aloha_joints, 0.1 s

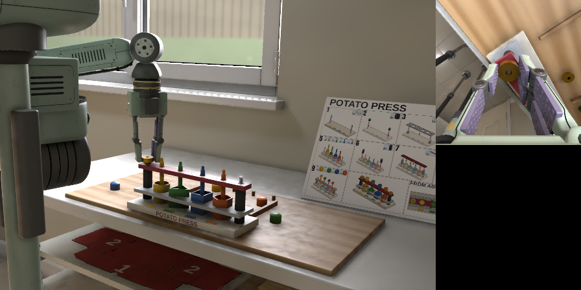R joints -86 105 62 130 60 100 -113, 528 87 940, 0 -1 -100, 88 -47 0, 28. Torso joints 573. Base. Camera -202 -748 1184, 75 63 -19, 65 -76 3
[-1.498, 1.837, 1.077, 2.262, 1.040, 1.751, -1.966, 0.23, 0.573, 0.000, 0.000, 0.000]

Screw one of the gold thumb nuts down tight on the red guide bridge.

[-1.488, 1.814, 1.071, 2.266, 1.061, 1.770, -1.454, 0.17, 0.573, 0.000, 0.000, 0.000]
